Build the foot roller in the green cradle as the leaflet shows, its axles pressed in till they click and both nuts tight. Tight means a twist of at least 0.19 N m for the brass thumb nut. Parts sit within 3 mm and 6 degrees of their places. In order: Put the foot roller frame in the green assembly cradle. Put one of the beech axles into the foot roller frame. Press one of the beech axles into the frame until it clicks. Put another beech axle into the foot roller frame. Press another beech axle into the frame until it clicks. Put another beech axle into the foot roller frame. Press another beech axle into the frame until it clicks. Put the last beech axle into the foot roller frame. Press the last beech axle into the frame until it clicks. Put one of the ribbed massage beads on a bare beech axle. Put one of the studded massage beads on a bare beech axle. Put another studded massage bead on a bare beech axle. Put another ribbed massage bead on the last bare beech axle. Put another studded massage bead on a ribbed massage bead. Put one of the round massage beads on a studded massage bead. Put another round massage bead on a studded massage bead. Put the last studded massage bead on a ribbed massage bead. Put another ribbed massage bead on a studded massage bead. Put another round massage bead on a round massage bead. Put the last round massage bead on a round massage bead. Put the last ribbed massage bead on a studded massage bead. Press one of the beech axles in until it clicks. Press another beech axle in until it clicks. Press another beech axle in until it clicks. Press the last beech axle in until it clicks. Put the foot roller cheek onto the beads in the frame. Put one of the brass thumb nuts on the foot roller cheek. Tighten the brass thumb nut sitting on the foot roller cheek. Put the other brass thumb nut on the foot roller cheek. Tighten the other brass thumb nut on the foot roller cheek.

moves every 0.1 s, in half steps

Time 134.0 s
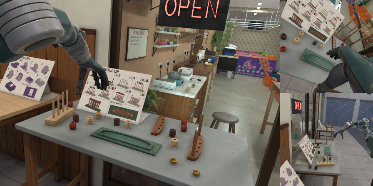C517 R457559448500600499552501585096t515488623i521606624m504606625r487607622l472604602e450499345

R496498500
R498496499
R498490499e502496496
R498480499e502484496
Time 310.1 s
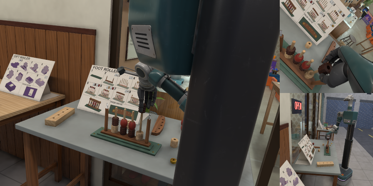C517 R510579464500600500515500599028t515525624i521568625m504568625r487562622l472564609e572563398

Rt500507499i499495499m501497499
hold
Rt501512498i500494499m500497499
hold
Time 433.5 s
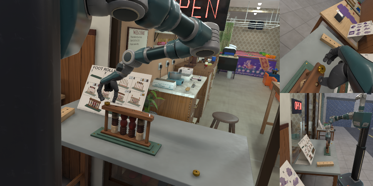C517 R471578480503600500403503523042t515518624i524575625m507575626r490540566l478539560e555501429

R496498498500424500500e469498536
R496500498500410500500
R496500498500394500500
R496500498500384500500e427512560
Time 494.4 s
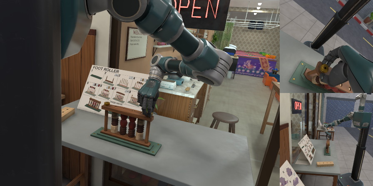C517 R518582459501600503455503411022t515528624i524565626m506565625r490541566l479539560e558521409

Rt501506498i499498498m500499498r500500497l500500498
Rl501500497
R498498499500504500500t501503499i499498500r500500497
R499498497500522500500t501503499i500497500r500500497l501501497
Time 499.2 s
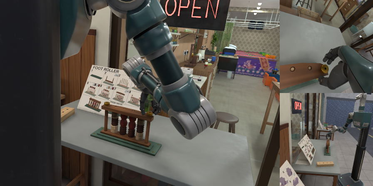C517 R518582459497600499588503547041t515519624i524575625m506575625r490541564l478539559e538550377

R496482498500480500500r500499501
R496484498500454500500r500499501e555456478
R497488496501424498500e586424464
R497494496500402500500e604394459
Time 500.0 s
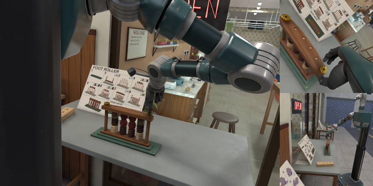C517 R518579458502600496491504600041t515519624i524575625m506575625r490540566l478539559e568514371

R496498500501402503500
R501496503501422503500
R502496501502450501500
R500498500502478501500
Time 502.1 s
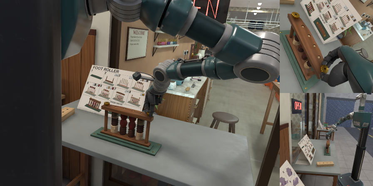C517 R519582458500600497484503599019t514529624i524562626m507563625r490540561l479540555e569512370

R496500498501592498500m499493497r500501497l500501498
R496502500501592498500l500501498e415624497
R496502500500592500500i499493498l500501498
R495502502500592500500m500493498r499501499
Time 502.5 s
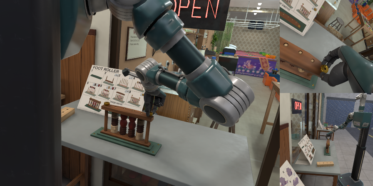C517 R519582458498600498554503584018t514530624i524562625m506563625r490541557l479541552e552537368

R493502501498582499500
R493502501498568499500
R494502499498546499500m500493497r500501499l500501499
hold
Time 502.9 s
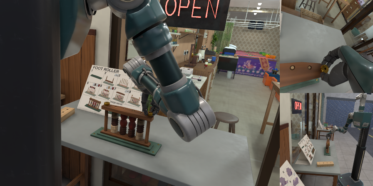C517 R518582458498600499586503551018t514530624i524562625m506563625r490542557l478541551e536551375

hold
Rt504511497
Rt502505499i499497499m500497499
R495500502t499500500i500501500m500501500e505496503
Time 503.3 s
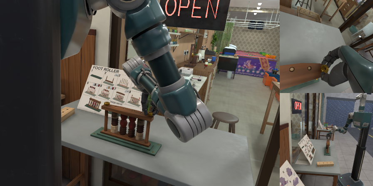C517 R518582458498600499589502546018t514530624i524563625m506563625r490542556l478542551e536552375

Rt500499500e505496503
R496500500t500498500i500501500m500501500
Rt501498500i500502500m500502500
Rt500497500i500503500m500503500
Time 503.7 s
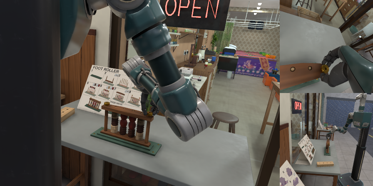C517 R518582459498600498588503547023t514528624i524565626m506566626r490542556l478542550e536551376

Rt501491500i500510500m500510500r500498503l501498502
Rm500511499r500498506l501498505
Rm500507500r500500505
Rm500501500r500500503
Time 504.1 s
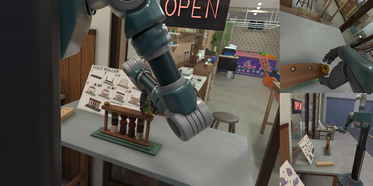C517 R518582459498600498588503547041t514519624i524574626m506577625r490541561l479540555e536551376

Rr500500502l500499504
Rr500500502l500499504
R496494498r500500502
R496488498r500500502
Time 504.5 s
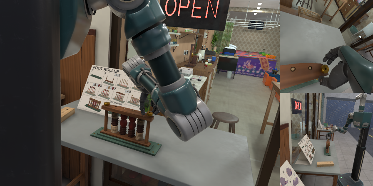C517 R518582459498600498588503547041t514519624i524574626m506575625r490541563l478539559e536551376

R496484498500484500500r500500502
R496484498500456500500
R499486497500424500500r500499501e585430461
R499492497500400500500e610396455
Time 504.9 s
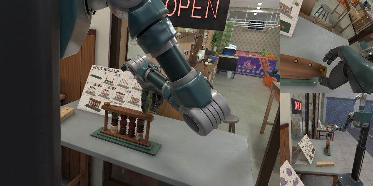C517 R518579459499600497565503576041t514519624i524574626m506575625r490540565l478539559e545545372

R497496496500388500500e617368463
R493498497502384501500
R492496498501384503500
R491496500499382502500
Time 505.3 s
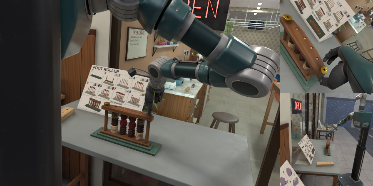C517 R518579458501600496489504599041t515519624i524575626m506575625r490540566l478539559e567516369

R495496502499398502500
R501496503502422501500
R504498502502436501500
R503498499502440501500
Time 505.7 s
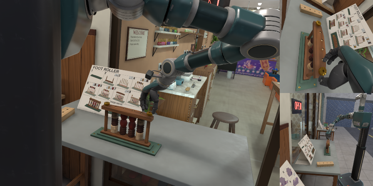C517 R518579458503600497437504577041t515519624i524575626m506575625r490540566l478539559e574495380

R503498499502438501500
R501500498500434500500
R496500498500430500500
R496498498500416500500
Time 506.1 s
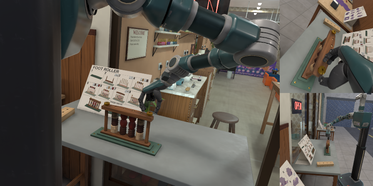C517 R518579458503600499408503539041t515519624i524575626m506575625r490540566l478539559e573500382

R498498499500400500500
R498500499498388499500
R497500496499384497500
R497500496499384497500e460542583
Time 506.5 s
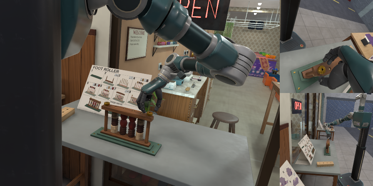C517 R518579459502600502408503462041t515519624i524575626m506575625r490540566l478539559e566516393

R499500497499386497500
R501500498499398497500
R499500497499416497500e474508554
R499500497499448497500
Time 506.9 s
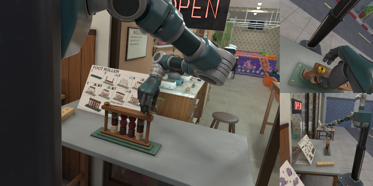C517 R518579459501600503451503413041t515519624i524575626m506575625r490540566l478539559e559520407

hold
hold
R499500497501500498500
Rt500501500i499498500m500498500
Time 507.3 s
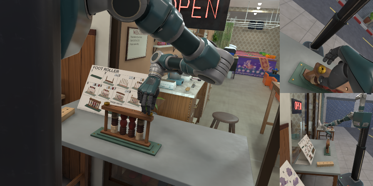C517 R518579459501600503455503411041t515519624i524574626m506575625r490540566l478539559e558520409

R498510499t500507500i499492500m500493500
R500522500t500511500i500488500m500488500
R500520500t500511501i500494500m500489500
Rt500503501i500494500m500495500
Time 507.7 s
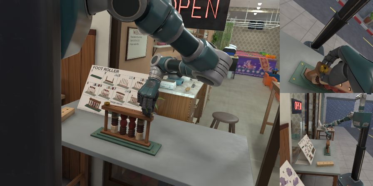C517 R518582459501600503455503411021t515529625i524566626m506564626r490540566l478539559e558521409

Rt500503500i500500499
R499500497t501503499i500496499m500497499
Rt501509497i499495498m500495498r500501498l500501498
Rt501511496i499492498m500493497r500500497l501500497
R501500498500518500500r500500497l501501497
R501498498500540500500t501511497m500493498r500500497l501501498
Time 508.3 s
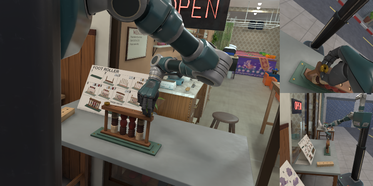C517 R518583459501600503451503413018t514530624i524564625m506563625r490540563l479539557e558521408

R501498498500564500500t502512497i499492499m500493498r500500497l501501498e524484467
R501498498500580500500t503513497r500500497l500500498
R504498497502590501500i498493498r500500497l500500498
R504498497502592501500l500500498
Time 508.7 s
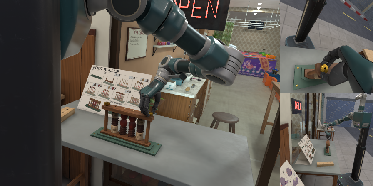C517 R519583459503600501414503449018t514530624i524563626m506563625r490540560l479540554e563517400

R504498497502590501500t503511497i498494498r500501497l500501498
R502498496500590500500t503510497l500501498
R502498496500592500500
R500498496502590501500r499501499l500501499
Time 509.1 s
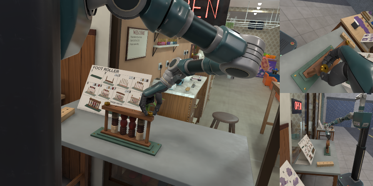C517 R519583459503600499401503511018t515530624i524564626m506563626r490541557l478541552e570508388

R500498496502586501500t502511497i499492498
R499498497503580499500
R499498497502574501500r500502499
R495496496502566501500
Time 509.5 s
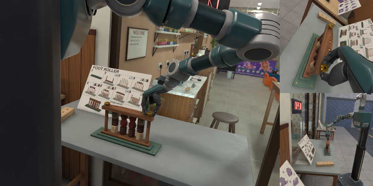C517 R520583458503600498419504558018t515531624i524564626m506563626r490542556l478542551e574495383

R494498495500560500500e504482487
R491498496500558500500e500510478
R491498496501560503500t502510498e494532471
R491498496502570501500e486564456
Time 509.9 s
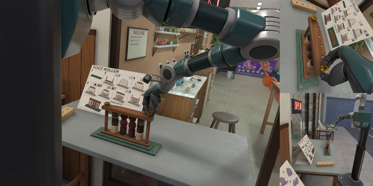C517 R519583458501600497456503590018t514530624i524563626m506562625r490543556l478542551e574496379

R492498498500582500500t502510497i499495498m500495497
R496498500500590500500t503510498i499496499m500496498
R496498500500592500500t503509498i499497499
R493498501501592498500t503510497i499496499
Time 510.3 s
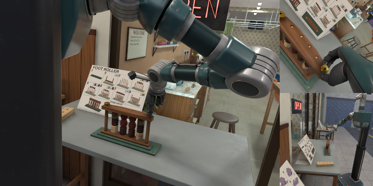C517 R519583458499600497515503599019t514529624i524563626m506563625r490543556l478542551e565520369

R493498501501592498500t503510497i499495498m499495498
R493498501500592500500
R493500501500588500500t503511497i499494498m500494498e410594535
R493500501500576500500t503513496i499493498m500493497
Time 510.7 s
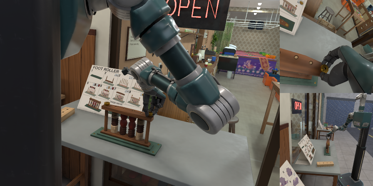C517 R519583458497600498572503570018t514530624i524563625m506563625r490543556l478542551e546543371

R493498501500560500500
R493498501498536499500
hold
hold
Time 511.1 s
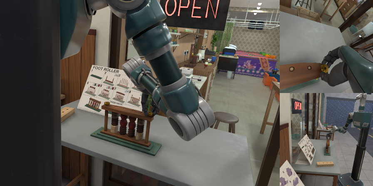C517 R518583458498600499589503546018t514530624i524563625m506563625r490543556l478542551e537551376

hold
Rt502510498i499494499m500494498
Rt501503499i500498499m500498499
Rt500499500i500501500m500501500
R493496501t500499500m500501500
Rt500498500i500502500m500502500
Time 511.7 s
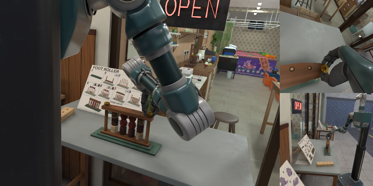C517 R518583458498600499589503546021t514529624i524565625m506564625r490543556l478542551e537551376

R496498500t500498500i500503500m500502500
R496500498t500494500i500506500m500506499r500499501l500499501
Rt501491500i500509500m500511499r500499502l500500503
Rr500498506l500499504
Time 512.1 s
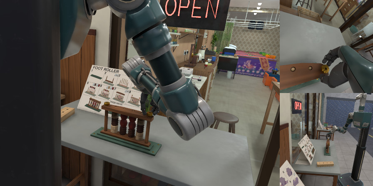C517 R518582459498600498588503547033t514523624i524571625m506571625r490542557l478541552e537551376

Rm500504500r500499504l501498506
Ri499502500r500497504
Rr500499505l500500502
Rl500500502
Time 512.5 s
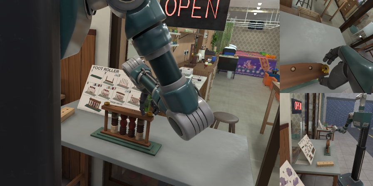C517 R518582459498600498588503547042t515519624i524575625m506576625r490540562l478540558e537551376

R498492499r500501503
R498484499500496500500l501499502
R496482498500470500500
R497484496500440500500e570446469
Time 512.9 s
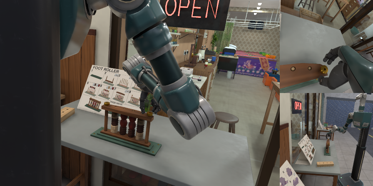C517 R518580459498600498584503553042t515519624i523575625m506575625r490540566l479539560e539549376

R497490496500410500500e600410457
R497494496500390500500e616376458
R495498497500380500500
R492496498502382501500
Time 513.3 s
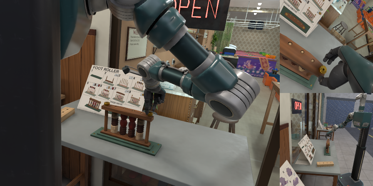C517 R518580458500600496528504596042t515519624i523575625m506575625r490540566l479539560e560527369

R492496498501392503500
R494496499501402503500
R497498501501414503500
R501498503502428501500
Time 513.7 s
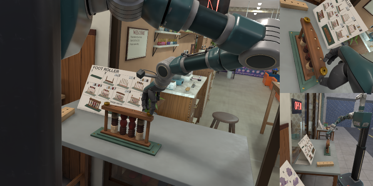C517 R518579458502600497458504591042t515519624i523575625m506575625r490540566l479539560e573498377

R504498502500438500500
R503498499500440500500
R503498499500436500500
R498498499500430500500
